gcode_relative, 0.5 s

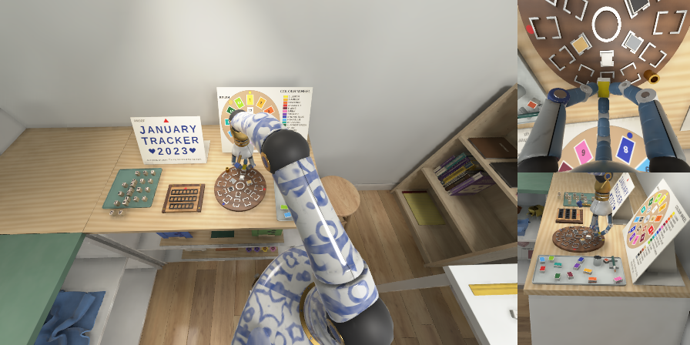R 459 437 53, 0 -1 -100, 29 96 -1, 17, tips 0 -18 146, 15 9 146, -13 7 145. Base. Camera 6 179 745, 52 22 -82, 39 -92 0

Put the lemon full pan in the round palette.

G91 G1 X-1.0 Y3.3 Z-10.9 A-0.1 B0.1 C1.2 S2.1
